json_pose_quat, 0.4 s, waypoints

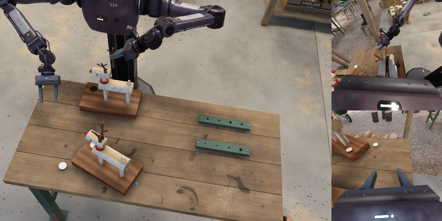R 529 -220 129, 80 17 -57, 21 -98 0, 58. L 397 88 373, 12 -83 -55, -97 3 -26, 6. Base. Camera 1422 414 1547, -55 -3 -83, -15 99 6
{"right": {"position": [0.529, -0.220, 0.129], "rotation": [0.049, -0.882, -0.093, -0.459], "gripper": 0.058}, "left": {"position": [0.397, 0.088, 0.373], "rotation": [0.252, 0.566, -0.673, 0.404], "gripper": 0.006}, "base": [0.000, 0.000, 0.000]}

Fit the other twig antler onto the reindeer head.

{"right": {"position": [0.529, -0.221, 0.129]}, "left": {"position": [0.385, 0.049, 0.361], "rotation": [0.265, 0.543, -0.692, 0.394], "gripper": 0.000}}
